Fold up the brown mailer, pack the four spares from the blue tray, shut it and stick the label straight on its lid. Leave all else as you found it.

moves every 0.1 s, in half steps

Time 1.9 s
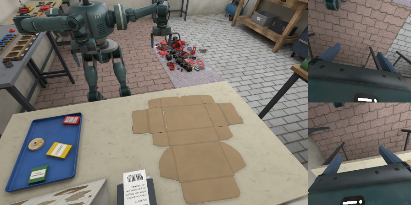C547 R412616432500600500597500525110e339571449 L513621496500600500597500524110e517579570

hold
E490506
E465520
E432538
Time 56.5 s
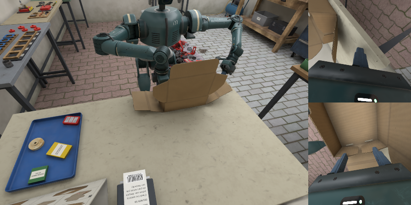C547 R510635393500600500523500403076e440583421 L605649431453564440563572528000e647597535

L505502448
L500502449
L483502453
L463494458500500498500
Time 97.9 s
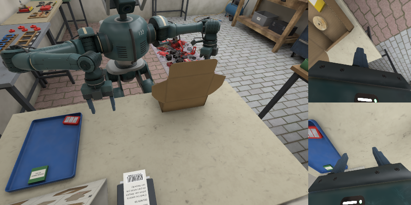C547 R446624350504598480598500520074e371577376 L574622427508598484562508578000e589592506

B510466500
B509469500
B508472500
B507476500
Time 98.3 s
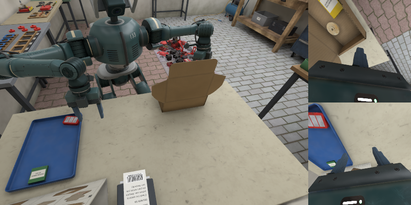C547 R436624341504598480598500520074e361577366 L564622418508598484562508578000e579592496

B505481500
B504485500
B503490500
hold
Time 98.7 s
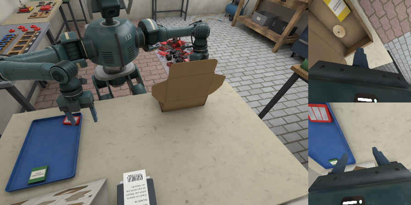C547 R431624337504598480598500520074e355577361 L559622414508598484562507578000e573592491

hold
hold
hold
hold
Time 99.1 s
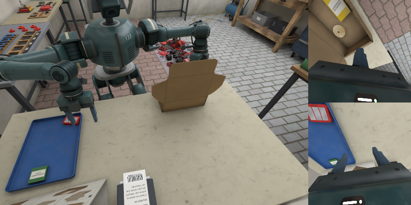C547 R431624337504598480598500520074e355577361 L560622414508598484562508578000e573592491

R460508464
R420514428
R401518413
R405516413
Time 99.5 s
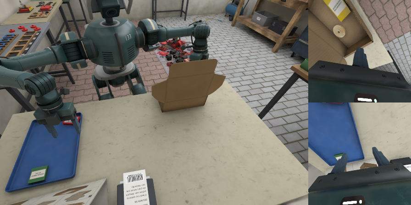C547 R415626322504598480598500520074e347582366 L560622414508598484562508578000e573592491

R405518413
R404518415e477510519
R404516415
R413514420
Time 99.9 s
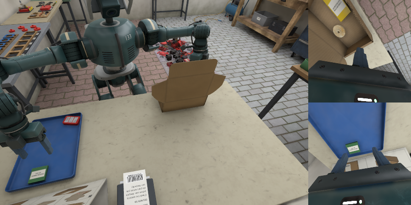C547 R395630304505598480598499520074e342585370 L560622414508598484562508578000e573592491

R445510449
R480502483
hold
hold
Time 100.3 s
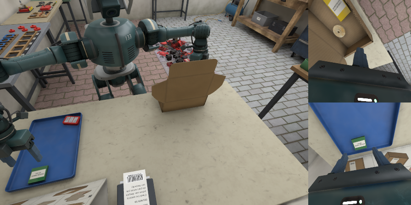C547 R390631300505598480598500520074e342586370 L560622414508598484562508578000e573592491

hold
hold
R503500499
R504500500
hold
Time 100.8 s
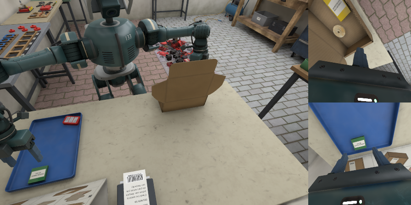C547 R391631300504598480598500520074e342586369 L560622414508598484562508578000e573592491

hold
hold
R499536493
R499572488
R500582487
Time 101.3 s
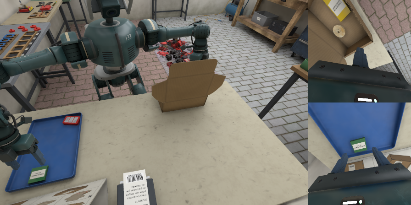C547 R391636299504598480598500520074e342588369 L560622414508598484562508578000e573592491

R503570486
R502554487
R502538492
R501520498
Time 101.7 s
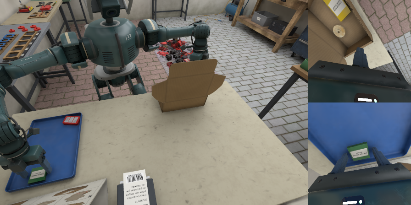C547 R391651296504598480598500520074e344590367 L560622414508598484562508578000e573592491

R500506500
hold
R500500500500500500497
hold
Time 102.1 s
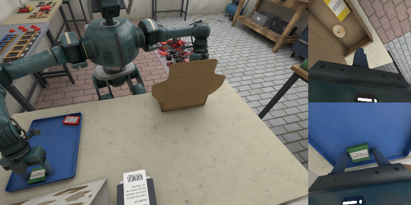C547 R391652296504598480598500520071e344591367 L560622414508598484562508578000e573592491

hold
R500500500500500500497
hold
R500500500500500500497
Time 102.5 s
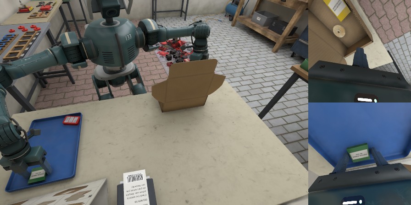C547 R391652296504598480598500520065e344591367 L560622414508598484562508578000e573592491

hold
R500498500500500500497
hold
R500500500500500500497
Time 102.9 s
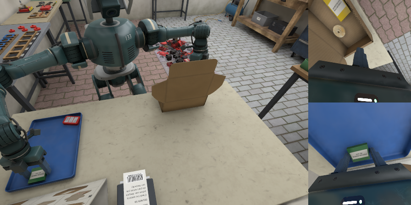C547 R391652296504598480598500520059e344590367 L560622414508598484562508578000e573592491

hold
R500500500500500500497
R500500500
R500500500500500500497
hold
R500500500500500500497
hold
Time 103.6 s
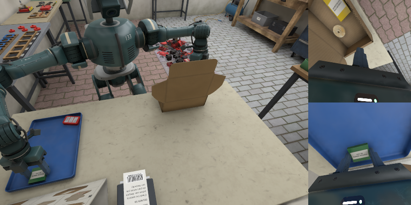C547 R391652296504598480598500520055e344591367 L560622414508598484562508578000e573592491

hold
R504462502500500500497
R510424507
R536416530e502474501
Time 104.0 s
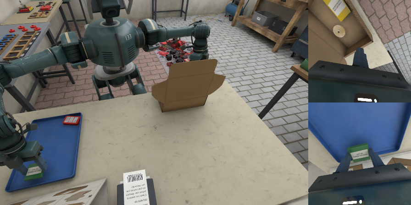C547 R393641297505598480598500520055e344589367 L560622414508598484562508578000e573592491

R563434552e505474498
R581458566500498500500
R587480571
R592490574
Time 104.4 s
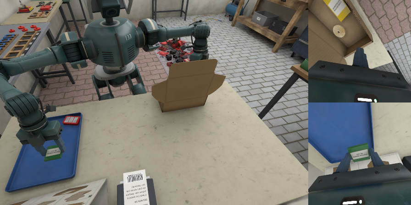C547 R410633312504598479598500521055e345585366 L560622414508598484562508578000e573592491

R592494576
R594492575500498500500e540476475
R587490567
R553492541
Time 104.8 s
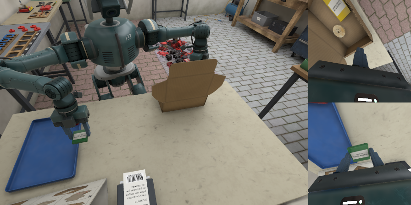C547 R429631327504598479598501522055e354580361 L560622414508598484562508578000e573592491

R517498515
hold
hold
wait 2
R499500497
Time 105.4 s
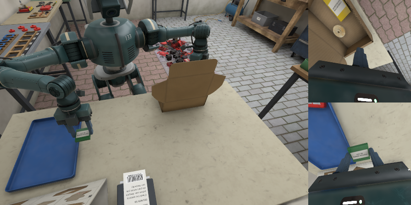C547 R430631328504598480598500522055e355580360 L560622414508598484562508578000e573592491

hold
hold
hold
B500501500
B499504498
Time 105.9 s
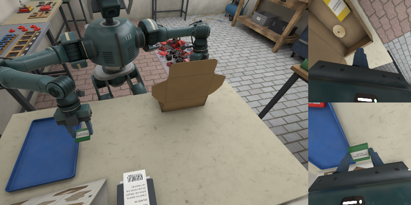C547 R430631328504598480598500522055e355580360 L560622414508598484562508578000e573592491

B498508496
B497513494
B497517492
B496520489
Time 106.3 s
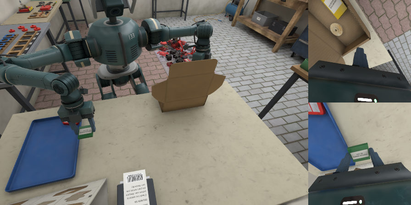C547 R432631332504598479598500520055e358580365 L564622415508598484564508577000e578592492

B496524487
B495527486
B494530485
B493532484
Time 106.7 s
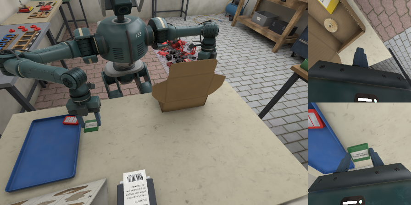C547 R436631340503598479599500515055e363580376 L571622418507598484567508574000e588592494

B493534483
B494536482
B494537481
B493538481
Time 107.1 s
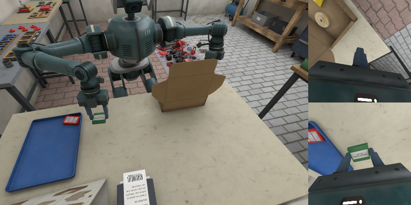C547 R442631350502598479600500510055e371580390 L582622420506598483571508570000e603592495

B492538481
B493538481
B493537481
B493536482
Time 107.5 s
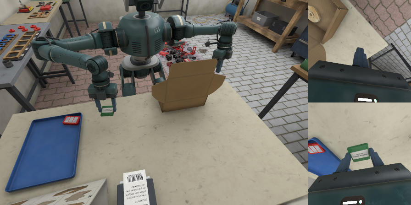C547 R449631360501598479600500504055e380580404 L592622422505598483575508566000e618592496

B494534483
B494532484
B494529485
B495526486
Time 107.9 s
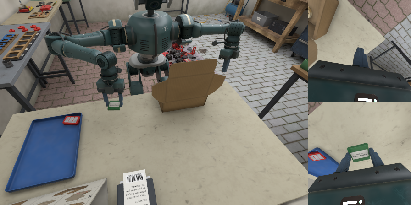C547 R454631367500598479600500500055e389580416 L600622423504598483578508563000e631592496

B496523488
B496519490
B497515492
B498511494
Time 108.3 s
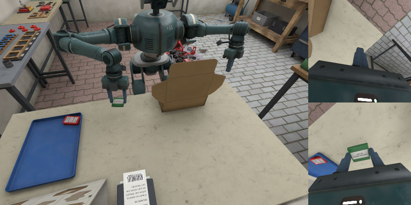C547 R459631373499598479600500496055e394580423 L606622424504598483580508560000e638592495

B499507497
hold
hold
R498500500
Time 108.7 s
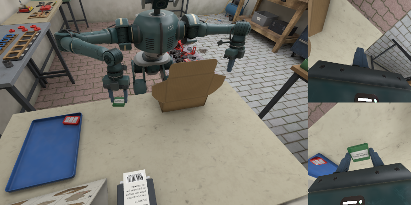C547 R459631373499598479600500496055e396580424 L607622423504598483580508560000e640592495

hold
hold
R537498539500494500500
R576494574500490500500
